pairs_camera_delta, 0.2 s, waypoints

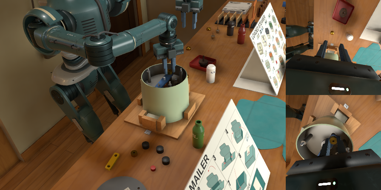R 110 -104 1117, 10 79 60, 96 -24 16, 22. L 212 -320 1238, 10 79 60, 86 24 -46, 38. Base. Camera 761, -10 -80 -60

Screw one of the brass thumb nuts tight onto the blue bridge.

R: position x=+0 y=+1 z=+0 rotation rx=+3.0 ry=+24.3 rz=+18.2 grip=-22 | L: position x=+0 y=+0 z=+0 | base forward=+0 left=+0 turn_left=+0.0
